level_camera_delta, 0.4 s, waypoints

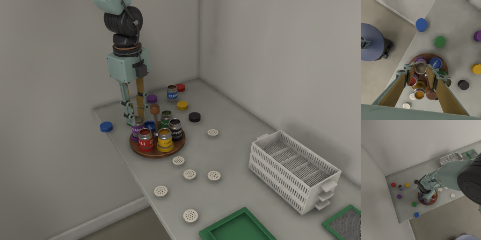R -173 577 872, 0 100 0, 60 0 80, 42. Camera 694, -2 57 82, 100 3 0

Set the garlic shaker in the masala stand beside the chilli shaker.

R501516500500501501491
